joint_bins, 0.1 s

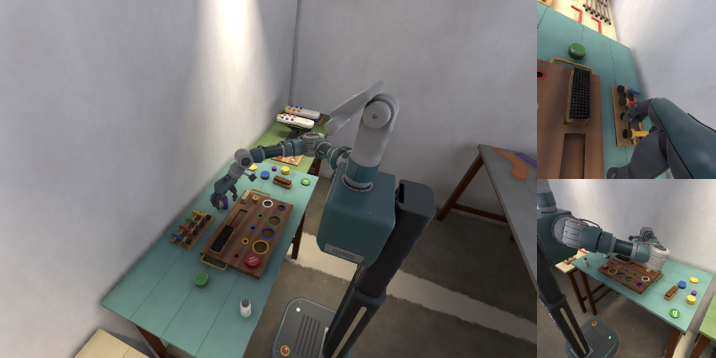R joints 58 52 -69 99 81 -52 -18, 547 -119 927, 1 1 -100, 53 85 1, 70, tips 15 4 125, 24 90 126, 6 89 126, -10 41 66, -21 40 59. Torso joints 753. Base. Camera 84 564 1754, 28 -71 -64, -92 -39 3

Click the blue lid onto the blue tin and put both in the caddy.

129 124 130 112 132 127 120 186 128 128 128 128 128 128 128 128 128 128 128 128 128 128 128 128 128 128 128
